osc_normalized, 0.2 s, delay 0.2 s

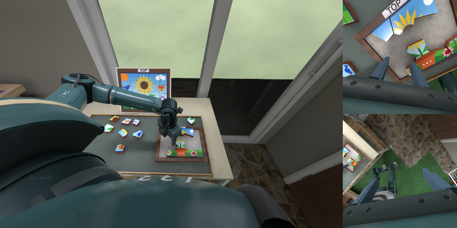R 362 -316 1281, 0 0 -100, 0 -100 0, 110. L 377 228 844, 0 0 -100, -29 -96 0, 52. Base. Head 32 46. Camera 98 43 1369, 59 37 -72, 53 -85 0

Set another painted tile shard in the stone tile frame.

[0.000, 0.000, 0.000, 0.000, 0.000, 0.000, -1.00, 0.131, 0.118, -0.004, -0.004, 0.002, 0.571, 0.05, 0.000, 0.000, 0.000, 0.000, 0.000]
